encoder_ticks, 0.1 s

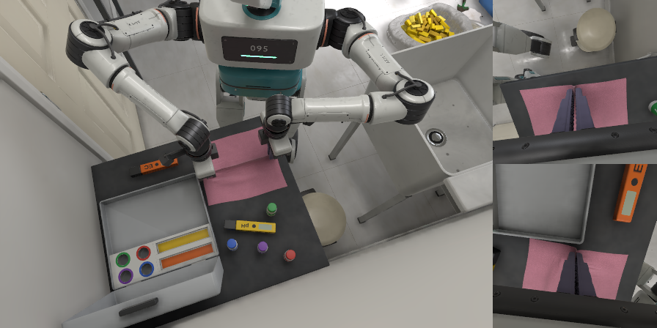R joints 125 28 -125 103 -62 69 129, 443 -133 24, 0 0 -100, -93 -37 0, 3. L joints 105 26 -95 114 -77 86 19, 364 61 24, 0 0 -100, 93 37 0, 5. Torso joints 265. Base. Camera 751 29 921, -36 -5 -93, -8 100 -2
3473,2361,625,3222,1343,2832,3513,3,3240,2344,964,3345,1167,3025,2259,5,265,0,0,2048

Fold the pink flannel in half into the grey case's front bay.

3488,2365,636,3215,1358,2854,3506,5,3255,2342,980,3335,1190,3042,2253,0,265,0,0,2048
